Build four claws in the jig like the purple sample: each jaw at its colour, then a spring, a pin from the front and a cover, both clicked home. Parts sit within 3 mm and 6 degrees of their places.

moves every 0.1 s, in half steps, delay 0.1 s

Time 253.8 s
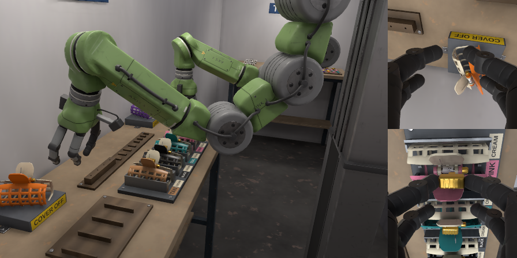C521 R492596519499600500596501474023t519480647i518520646m482529647r482471647e567554513 L434583415471592525474517405020t519518647i518482647m482460647r482541647e519562410

hold
hold
hold
R498510501500498500500
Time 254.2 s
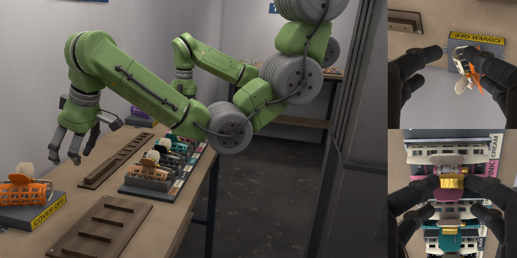C521 R492595519500600500597500474023t519480647i518520646m482529647r482471647e567554513 L434583415471592525474517405020t519518647i518482647m482460647r482541647e519562410

R496520499500496500500
R496522499500496500500
R498518501500496500500
R500516500e500502500
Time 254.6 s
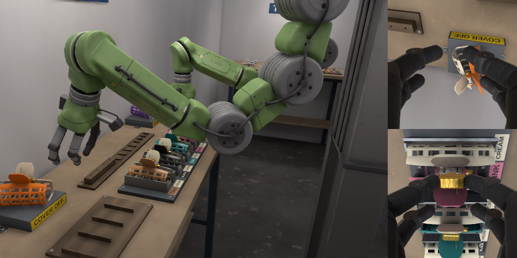C521 R491599519500600500597500476023t519480647i518520646m482529647r482471647e566556513 L434583415471592525474517405020t519518647i518482647m482460647r482541647e519562410

R502512499e502502499
R504512499e502504499
R504510501
R502506501
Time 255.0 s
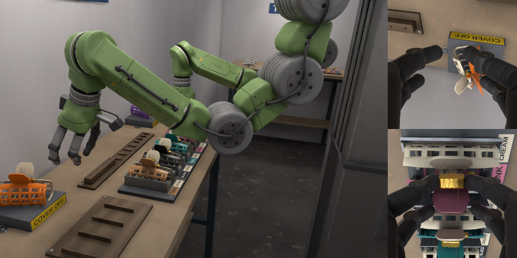C521 R491602518500600499597500477023t519480647i518520646m482529647r482471647e566556513 L434583415471592525474517405020t519518647i518482647m482460647r482541647e519562410

hold
hold
hold
Rt500489500i500511500
Rt500483499i500511499
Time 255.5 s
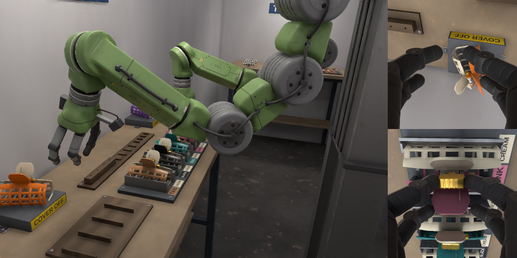C521 R491603518500600500597500477023t519480647i518520646m482529647r482471647e566557513 L434583415471592525474517405020t519518647i518482647m482460647r482541647e519562410

Rt500482499
Rt500498500i500503500
Rt499507500i500499501
Rt499510500i500497501
